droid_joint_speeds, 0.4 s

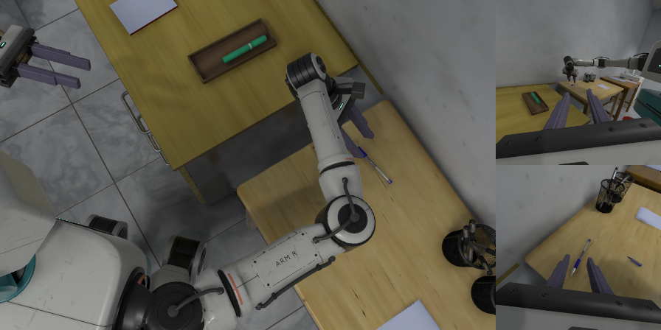R joints 74 50 -81 78 -131 113 128, 482 -515 55, -18 -65 -74, -96 27 0, 43. L joints 23 30 -5 100 -65 84 -41, 441 100 199, 0 -100 -7, -94 -2 33, 42. Torso joints 239. Camera 141 -329 1022, 23 6 -97, 24 -97 0

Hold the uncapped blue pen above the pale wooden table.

[0.05, 0.02, -0.19, -0.02, 0.09, -0.15, 0.09, 0.71, 0.00, 0.00, 0.00, 0.00, 0.00, 0.00, 0.00, 0.67, 0.001]
